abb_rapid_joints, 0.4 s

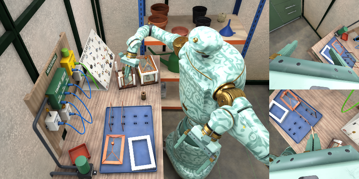R joints 83 77 -62 131 -119 87 -5, 444 -267 223, 40 30 -86, 56 -83 -2, 2. L joints 20 85 31 128 125 -120 -88, 416 431 363, 63 9 -77, 27 -96 11, 110. Torso joints 296. Base. Camera 708 756 1154, -20 -67 -71, -94 34 -5
T_ROB_R: MoveAbsJ [82.6,76.9,-61.5,131.5,-119.0,86.9,-4.5], vmax, fine, tool0;
T_ROB_R: g_MoveTo 2.0;
T_ROB_L: MoveAbsJ [19.5,84.9,31.0,127.6,124.7,-120.4,-88.2], vmax, fine, tool0;
T_ROB_L: g_MoveTo 110.0;
Set_torso [296.3];
Set_base [0.0,0.0,0.0];

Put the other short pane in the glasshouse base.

T_ROB_R: MoveAbsJ [82.2,90.4,-58.6,127.2,-115.2,86.7,-6.0], vmax, fine, tool0;
T_ROB_R: g_MoveTo 0.0;
T_ROB_L: MoveAbsJ [19.5,85.0,31.1,127.7,124.7,-120.4,-88.2], vmax, fine, tool0;
Set_base [0.0,0.1,0.0];
